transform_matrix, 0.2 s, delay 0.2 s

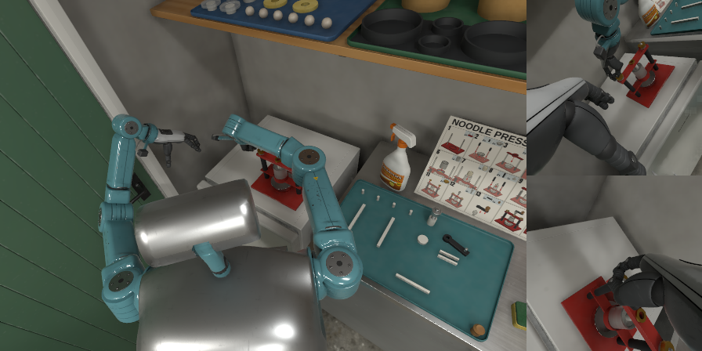R 615 -25 160, -16 7 -98, 91 -38 -17, 0, tips 33 78 94, 29 110 121, 5 40 64. L 552 198 271, 0 0 -100, -50 86 0, 96, tips 15 12 123, 21 -106 124, 4 -106 125. Base. Camera -199 -162 986, 65 8 -76, -5 -99 -15
right matrix: 0.383 0.910 -0.161 0.615 0.924 -0.377 0.068 -0.025 0.001 -0.174 -0.985 0.160; gripper: 0.000; thumb: 0.033 0.078 0.094; index: 0.029 0.110 0.121; middle: 0.005 0.040 0.064
left matrix: -0.864 -0.503 0.000 0.552 -0.503 0.864 -0.004 0.198 0.003 -0.004 -1.000 0.271; gripper: 0.096; thumb: 0.015 0.012 0.123; index: 0.021 -0.106 0.124; middle: 0.004 -0.106 0.125
base: 0.000 0.000 0.000

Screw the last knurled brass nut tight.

right matrix: 0.310 0.938 -0.154 0.618 0.951 -0.306 0.050 -0.028 -0.001 -0.162 -0.987 0.160; thumb: 0.033 0.079 0.095; index: 0.029 0.109 0.121; middle: 0.005 0.040 0.065
